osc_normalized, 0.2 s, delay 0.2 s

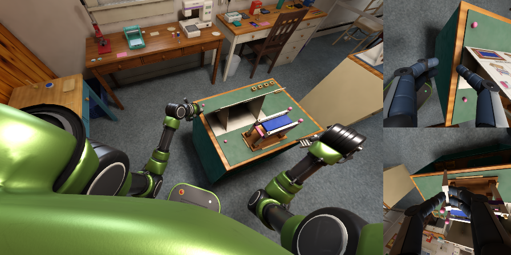R 503 -454 275, 34 -15 -93, -48 82 -30, 2, tips 0 -10 145, 12 8 146, -12 9 146. L 556 143 141, 37 -3 -93, 61 -75 26, 34, tips 0 26 146, 12 -25 146, -12 -25 146. Base. Camera 96 21 835, 47 15 -87, 30 -96 0

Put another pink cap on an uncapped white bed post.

[-0.001, 0.002, 0.001, 0.000, 0.000, 0.000, 1.00, 0.000, 0.000, 0.000, 0.000, 0.000, 0.000, 0.000, 0.000, 0.000, 0.000, 0.000, 0.000, 0.000, 0.000, 0.000, 0.47, 0.000, 0.000, 0.000, 0.000, 0.000, 0.000, 0.000, 0.000, 0.000, 0.030, 0.091, -0.029]
